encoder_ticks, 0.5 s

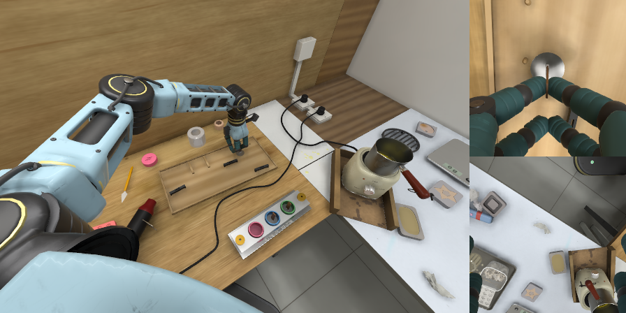R joints 36 136 -10 110 138 -104 -83, 271 -411 470, 0 0 -100, 0 100 0, 112, tips 19 -66 131, 19 66 131, -19 66 131, -19 -66 131. L joints 85 33 -110 63 -83 68 -92, 573 244 56, 0 0 -100, -53 -85 0, 0, tips 18 6 131, 19 -7 131, -19 -6 130, -19 7 130. Torso joints 682. Base. Head 26 51. Camera 121 32 626, 56 27 -78, 44 -90 0
2453,3598,1939,3300,3615,859,1109,112,19,-66,131,19,66,131,-19,66,131,-19,-66,131,3015,2421,795,2769,1101,2818,1000,0,18,6,131,19,-7,131,-19,-6,130,-19,7,130,682,0,0,2048,2341,2634

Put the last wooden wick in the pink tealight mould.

2454,3598,1939,3301,3615,859,1109,112,19,-66,131,19,66,131,-19,66,131,-19,-66,131,3034,2433,798,2792,1102,2835,1008,0,18,-3,127,19,7,124,-19,6,125,-19,-5,125,682,0,0,2048,2341,2634
